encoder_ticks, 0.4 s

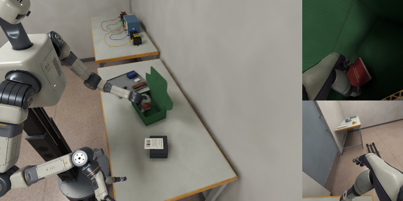R joints -24 34 13 125 -14 -71 127, 439 -494 1045, 76 -7 -64, -9 -100 0, 96, tips 15 -12 123, 21 106 124, 4 106 125, -13 107 122, -28 104 102. L joints 24 7 -33 66 -26 -78 48, 576 224 830, -17 39 -91, -92 -39 0, 44, tips 16 -6 125, 16 -87 126, 6 -44 68, -10 -40 60, -21 -40 54. Torso joints 872. Base. Camera 529 -755 1807, 7 72 -69, 99 -10 0
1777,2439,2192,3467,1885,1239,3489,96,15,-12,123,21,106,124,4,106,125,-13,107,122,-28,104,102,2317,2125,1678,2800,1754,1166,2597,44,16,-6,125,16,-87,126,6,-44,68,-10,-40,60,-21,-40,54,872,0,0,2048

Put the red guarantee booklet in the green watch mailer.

1778,2439,2192,3467,1884,1239,3489,96,15,-12,123,21,106,124,4,106,125,-13,107,122,-28,104,102,2296,2234,1681,3040,1874,1087,2387,44,16,-8,125,15,-84,126,7,-44,68,-10,-41,61,-21,-40,56,873,0,0,2048
